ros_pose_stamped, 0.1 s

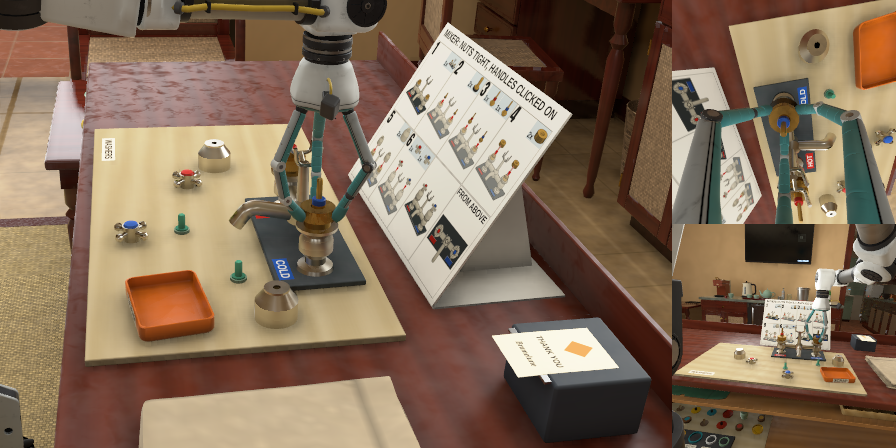R 647 -379 107, 0 0 -100, -71 70 0, 40, tips 0 -26 198, 23 13 199, -23 14 198. Base. Camera 298 -1375 626, 31 83 -45, 94 -33 6
pose: {position: {x: 0.6473, y: -0.3794, z: 0.1074}, orientation: {x: 0.387, y: -0.922, z: -0.001, w: 0.002}}
gripper: {position: 0.0400}
thumb: {thumb_x: 0.0000, thumb_y: -0.0265, thumb_z: 0.1985}
index: {index_x: 0.0229, index_y: 0.0125, index_z: 0.1987}
middle: {middle_x: -0.0227, middle_y: 0.0140, middle_z: 0.1983}
base: {forward: 0.0000, left: 0.0000, turn_left: 0.000}

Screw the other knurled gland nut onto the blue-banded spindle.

pose: {position: {x: 0.6479, y: -0.3795, z: 0.1073}, orientation: {x: 0.140, y: -0.990, z: 0.002, w: 0.001}}
gripper: {position: 0.0251}
thumb: {thumb_x: 0.0000, thumb_y: -0.0151, thumb_z: 0.1957}
index: {index_x: 0.0069, index_y: 0.0038, index_z: 0.1943}
middle: {middle_x: -0.0051, middle_y: 0.0017, middle_z: 0.1923}
base: {forward: -0.0001, left: -0.0001, turn_left: 0.000}
